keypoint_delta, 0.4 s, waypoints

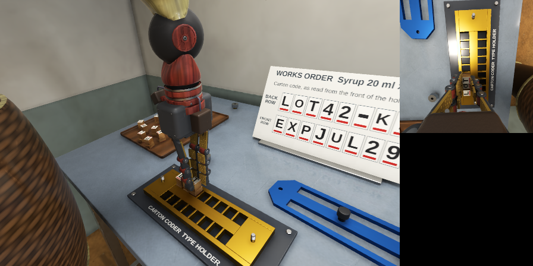R -40 307 358, -1 100 0, -68 0 -73, 19. Base. Camera 370, -4 49 87, 100 9 0

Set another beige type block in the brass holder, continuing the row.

R500510500495500495505500507 B500500500
